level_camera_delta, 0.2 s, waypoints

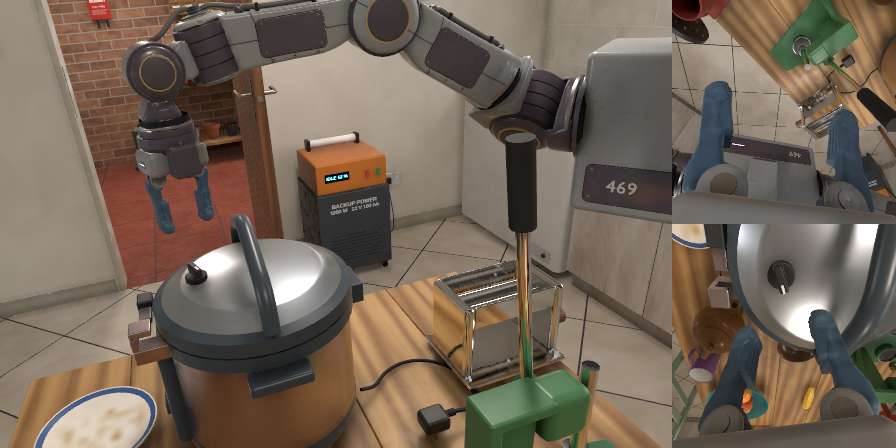R -211 239 583, 0 100 0, 77 0 64, 36. L 266 43 302, 0 100 0, -81 0 59, 72. Base. Camera 603, -3 41 91, 100 8 0

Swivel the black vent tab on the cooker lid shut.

R499505501500500500500 B500500500
